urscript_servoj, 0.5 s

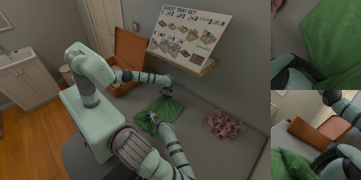R joints 21 52 -50 121 84 -27 -18, 329 -49 37, 1 53 -85, 41 77 48, 22, tips 12 22 104, 18 57 105, 4 57 105. L joints 78 11 -66 48 83 -81 9, 586 3 33, 0 49 -87, -46 77 44, 23, tips 12 -22 104, 18 -57 105, 4 -57 105. Torso joints 255. Base. Camera -21 -378 836, 42 55 -72, 75 -66 -7
servoj([0.3607, 0.9071, -0.8649, 2.1122, 1.4681, -0.4689, -0.3149]) # right
rq_move(185) # right
set_thumb([0.012, 0.022, 0.104]) # right
set_index([0.018, 0.057, 0.105]) # right
set_middle([0.004, 0.057, 0.105]) # right
servoj([1.3532, 0.1938, -1.1550, 0.8323, 1.4446, -1.4189, 0.1624]) # left
rq_move(184) # left
set_thumb([0.012, -0.022, 0.104]) # left
set_index([0.018, -0.057, 0.105]) # left
set_middle([0.004, -0.057, 0.105]) # left
set_torso([0.255])
set_base([0.000, 0.000, 0.0000])

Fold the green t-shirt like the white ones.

servoj([0.4500, 1.0383, -0.8059, 2.2579, 1.3064, -0.7374, 0.1156]) # right
rq_move(159) # right
set_thumb([0.012, 0.018, 0.104]) # right
set_index([0.018, 0.061, 0.105]) # right
set_middle([0.004, 0.061, 0.105]) # right
servoj([1.2918, 0.3529, -1.0751, 1.1304, 1.4708, -1.3661, 0.2662]) # left
rq_move(159) # left
set_thumb([0.012, -0.018, 0.104]) # left
set_index([0.018, -0.061, 0.105]) # left
set_middle([0.004, -0.061, 0.105]) # left
